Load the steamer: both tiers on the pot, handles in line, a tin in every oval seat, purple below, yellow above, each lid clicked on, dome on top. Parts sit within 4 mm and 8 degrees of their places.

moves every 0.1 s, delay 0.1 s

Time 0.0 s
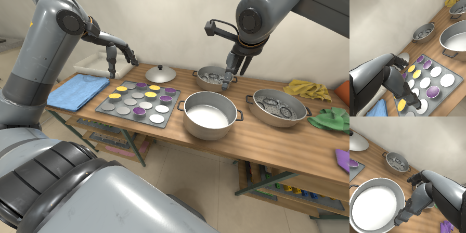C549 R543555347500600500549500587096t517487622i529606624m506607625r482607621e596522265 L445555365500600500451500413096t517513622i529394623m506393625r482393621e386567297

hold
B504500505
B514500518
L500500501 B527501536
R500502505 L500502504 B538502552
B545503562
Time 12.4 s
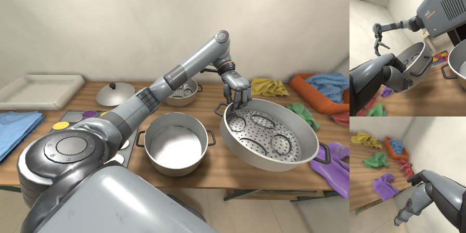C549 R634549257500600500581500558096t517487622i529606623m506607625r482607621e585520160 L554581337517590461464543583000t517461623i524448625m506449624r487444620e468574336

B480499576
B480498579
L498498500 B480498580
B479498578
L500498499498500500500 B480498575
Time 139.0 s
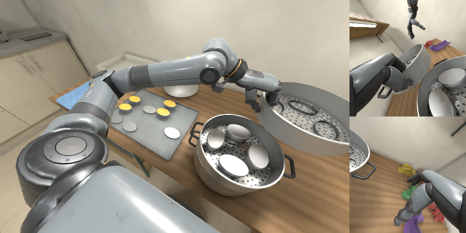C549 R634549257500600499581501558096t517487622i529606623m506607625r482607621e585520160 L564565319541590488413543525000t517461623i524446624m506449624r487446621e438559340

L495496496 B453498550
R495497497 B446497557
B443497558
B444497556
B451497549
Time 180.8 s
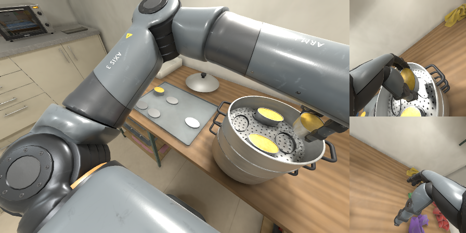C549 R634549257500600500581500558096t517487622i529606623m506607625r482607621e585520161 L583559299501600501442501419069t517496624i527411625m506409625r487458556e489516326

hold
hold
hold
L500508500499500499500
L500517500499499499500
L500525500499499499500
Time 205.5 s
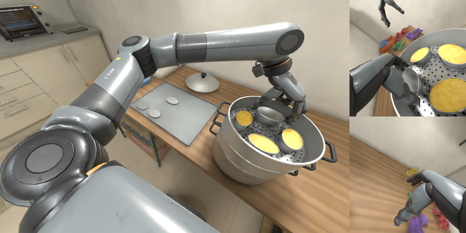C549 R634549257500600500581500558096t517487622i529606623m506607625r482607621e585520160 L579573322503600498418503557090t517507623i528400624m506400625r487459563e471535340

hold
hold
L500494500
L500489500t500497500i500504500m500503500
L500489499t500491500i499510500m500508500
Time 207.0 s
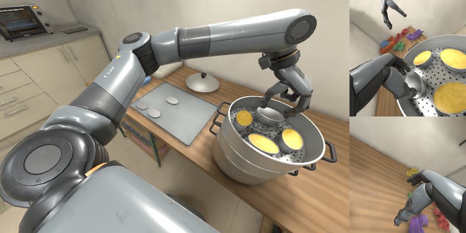C549 R634549257500600500581500558096t517487622i529606623m506607625r482607621e585520160 L580568322502600498418503557050t517487624i527420624m506420625r487460567e472533339

L500503500t500499500i500500501m500501500r500500499
L500505500501500500500i500499500m500499500r500500501
L500506500
L500507500500500501500m500499500
L499508500500500501500
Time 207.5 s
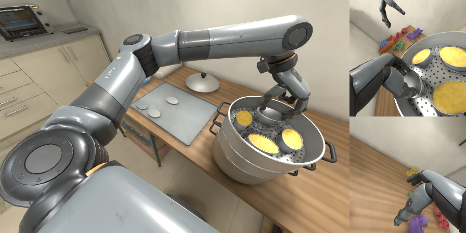C549 R634549257500600500581500558096t517487622i529606623m506607625r482607621e585520160 L580570322502600499418502557049t517486624i527420625m506420625r487460567e472534339

L499511500
L500514500500500501500
L500515501e500501500
L500516501e499503501
hold
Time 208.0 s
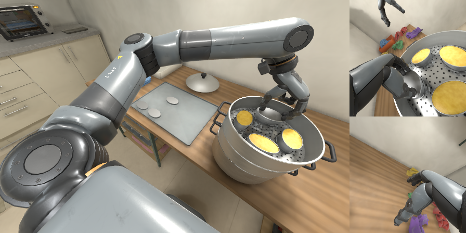C549 R635549257500600500581500558096t517487622i529606623m506607625r482607621e586520161 L580571322501600500418501557049t516486623i527421624m506421624r487460567e473533339

Li500500501
Lm500499501
hold
L499515501
L499507501i500499500
L499496502
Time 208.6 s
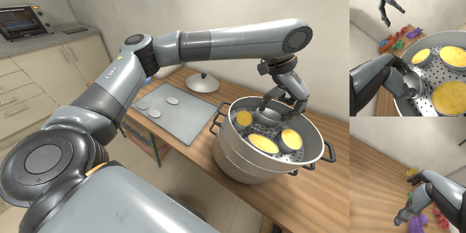C549 R635549257500600500581500558096t517487622i529606623m506607625r482607621e586520161 L580571322501600500418501557049t516486623i526421625m506421625r487460567e473534339

L497481503500500501500
L493468506t501503500i500497500m500497500
L482474513t500508500i501492500m500492500e486489501
L471487522t500514500i501487500m500487500e474494504
L464496529t499517500i502484500m500484500
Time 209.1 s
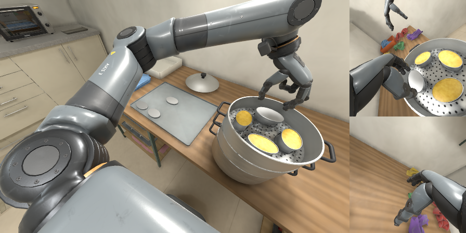C549 R634549257500600500581500558096t517487622i529606623m506607625r482607621e585520161 L572560328500600500417500556063t517493624i527413625m506413625r487460567e467529340

L461499533t500515500i501487500m500487500
L460500534499500500500
L460502533e465505501
L460505532m500499499e469504500
L461509532500501500500e471506499
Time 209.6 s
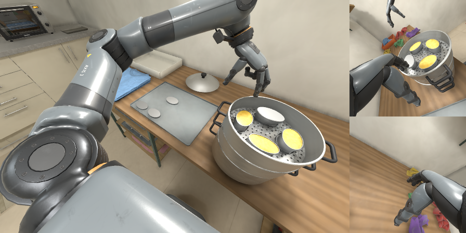C549 R634549257500600500581500558096t517487622i529606623m506607625r482607621e585520161 L551561346501600500417501556091t517507624i528400625m506400625r487460567e448532341

L462516531e472508498
L464522530499500500500e473511497
L466526529e477511497
L467529527e480511497
L468531526e481511496
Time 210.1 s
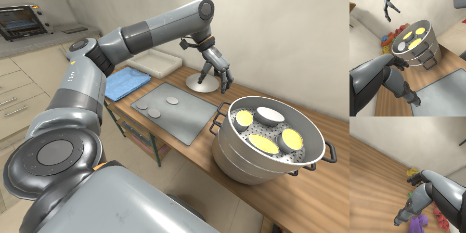C549 R634549257500600500581500558096t517487622i529606623m506607625r482607621e585520160 L533572361502600499418502557091t517507624i528400625m506400624r487460567e436537340

L468531527e484509496
L468531527500500500500
L468531527
L468531527
L468531527
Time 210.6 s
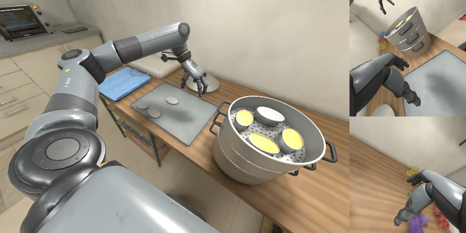C549 R635549257500600500581500558096t517487622i529606623m506607625r482607621e585520160 L513590377502600498418503557091t517507624i528400625m506400624r487460567e427544338

L468531527
L468531526500500500500
L469529525e500508501
L472527524
L478521519
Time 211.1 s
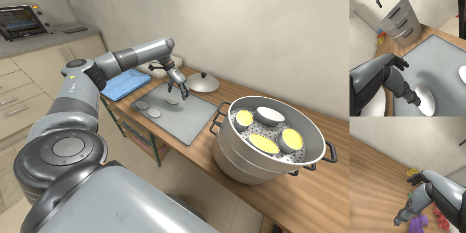C549 R634549257500600500581500558096t517487622i529606623m506607625r482607621e585520160 L496607391502600498418503557091t517507624i528400625m506400624r487460567e426550338

L485515512
L493507506
L498502501
hold
hold
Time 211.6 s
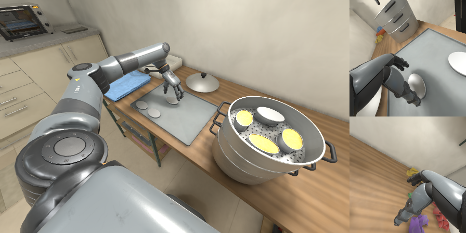C549 R634549257500600500581500558096t517487622i529606623m506607625r482607621e585520160 L492611394502600498418503557091t517507624i528400625m506400624r487460567e427552338

L499507501500498499500
L497513501500497499500
L497516500
L499516500
L500515500
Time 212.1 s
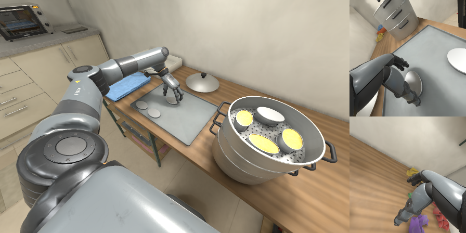C549 R635549257500600500581500558096t517487622i529606623m506607625r482607621e586520160 L491617394503600498416503555091t517507624i528400625m506400624r487460567e427554337

L500513500
L500508500
hold
hold
Lt500497500i500502500m500503500
Lt500491500i499507500m500509500
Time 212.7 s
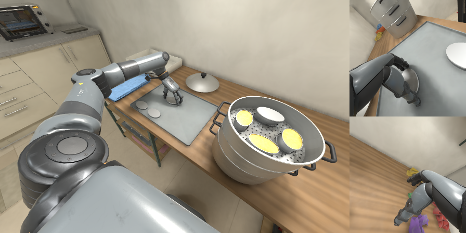C549 R634549257500600500581500558096t517487622i529606623m506607625r482607621e585520160 L491621394503600499416503555091t517507624i528400625m506400624r487460567e427556338

Lt500488500i499511500m500512500
Lt500489500i499510499m500505500
Lt500498500i500498499m500501500
Lt500494501i500498500m500502500r500500499
Lt500490501i500501501m500505500r500500497
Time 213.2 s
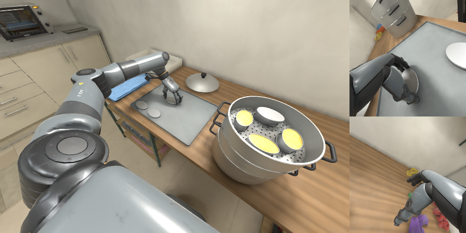C549 R634549257500600500581500558096t517487622i529606623m506607625r482607621e585520160 L491621394503600499416503555080t517503623i528406624m506406624r487460567e427556338

Lt500489502i500504501m500506500
Lt500488501i500505501m500507500r500500497
Lr500500497
Lm500507500r500500497
Lt501489501r500500497
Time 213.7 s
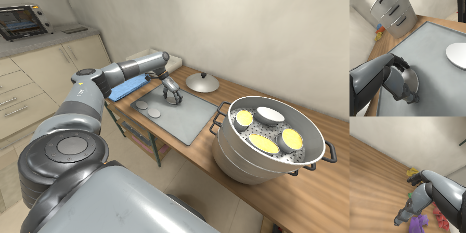C549 R634549257500600500581500558096t517487622i529606623m506607625r482607621e585520160 L491621394503600499416503555078t517501623i528407625m506407624r487460562e427556338

Lr500500497
L500499500
L500490500r500499497
L502480498500499500500
L508473491500495500500e489484497
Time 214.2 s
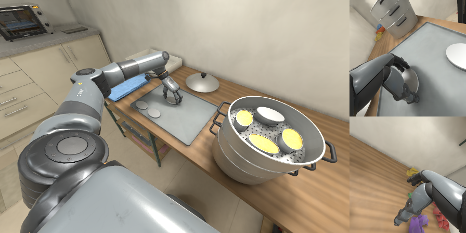C549 R634549257500600499581500558096t517487622i529606623m506607625r482607621e585520160 L491618394503600498416503555078t517501623i528407625m506407624r487459558e426554337

L515470483500492500500r500499499
L522468475500489500500
L527468471500487500500
L530467469500486499500
L530467468499485499500
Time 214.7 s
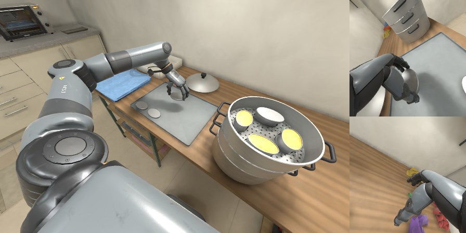C549 R634549257500600500581500558096t517487622i529606623m506607625r482607621e585520160 L500604384502600499409502541078t517501623i528407625m506407624r487458557e418547334

L529468468499485500500e492479493
L529468468500486500500
L530467468500486499500
L530467469499486499500
L529468469499486500500
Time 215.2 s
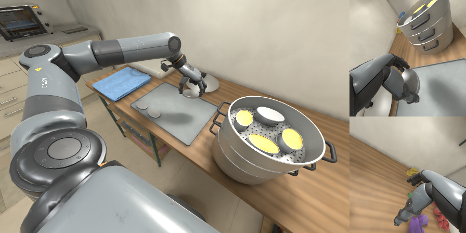C549 R634549257500600500581500558096t517487622i529606623m506607625r482607621e585520161 L519583365503600500401503512078t517501623i528407625m506407624r487458557e414535330

L530468469500485500500
L530468468500485500500
L529468469499485499500
L527472471499487499500
L525478473500488500500e521488507
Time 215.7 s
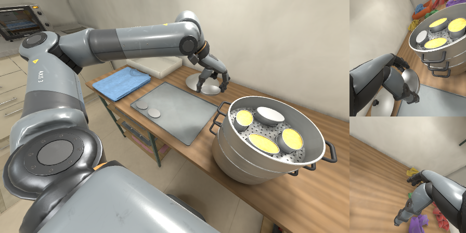C549 R634549257500600500581500558096t517487622i529606623m506607625r482607621e585520161 L533567350503600501401503487078t517501623i528407625m506407624r487458557e420531332

L528486472500487500500e525488508
L531492468500485500500
L535497464500483500500
L537499462500482499500
L538499461500482499500
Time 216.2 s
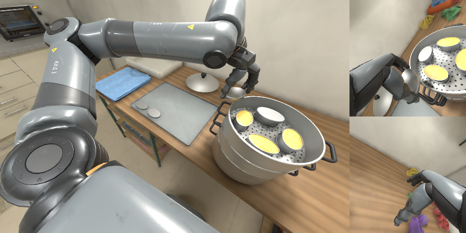C549 R634549257500600500581500558096t517487622i529606623m506607625r482607621e585520160 L552560331502600501409503458078t517501623i528407625m506407624r487458557e442524338

L538499461500482500500e559486499
L538500461500482500500e561483492
L537500461500482499500
L536499462500482499500
L534500464500483499500
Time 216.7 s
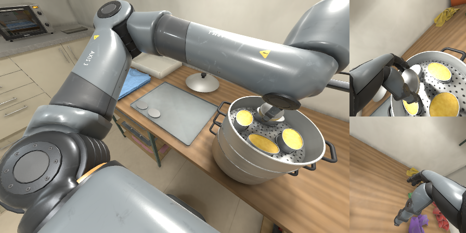C549 R634549257500600499582500558096t517487622i529606623m506607625r482607621e585520160 L572560310502600502429503430078t517501623i528407625m506407624r487458557e475517333

L526500472500487499500
L518500481500492500500
L508499491500496500500
hold
L499500501
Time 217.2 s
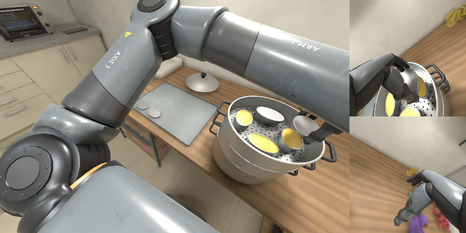C549 R634549257500600500581500558096t517487622i529606623m506607625r482607621e585520161 L583560299502600502443503418078t517501623i528407625m506407624r487458557e489515326

hold
hold
hold
L500506499501500500500
L500513498e502501499
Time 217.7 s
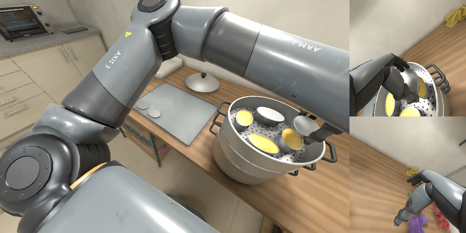C549 R634549257500600500581500558096t517487622i529606623m506607625r482607621e585520161 L583560299502600502443503418078t517501623i528407625m506407624r487458557e489515326

L500518497501500499500
L500518497501499499500
L500517498
L500514499
L500511500
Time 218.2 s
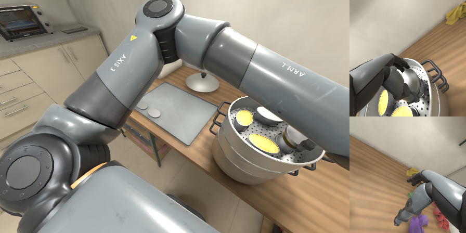C549 R634549257500600500581500558096t517487622i529606623m506607625r482607621e585520160 L583569298503600504443505418078t517501623i528407625m506407624r487458557e490518326

L500507501t500492501i500502500m500505500r500499500
L500504500t500497500i500501500m500502500r500499500
Lt500501500i500499500m500499500r500501500
L499500500t500501500i500499500m500499500r500501500
Lt500502500i500498500m500498500
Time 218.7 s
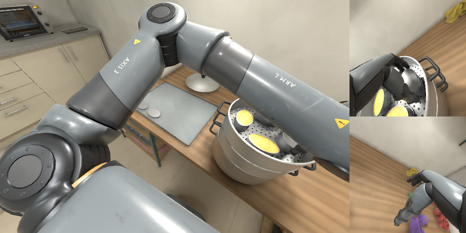C549 R634549257500600500581500558096t517487622i529606623m506607625r482607621e585520160 L583572298503600504443505418080t517503623i528406625m506405624r487458557e491519326

Lt500502500i500497500m500498500
Lt500503500m500497500
Li500498500m500496500r500501504
Li500499500m500497500r500501505
Li500499500r500501507
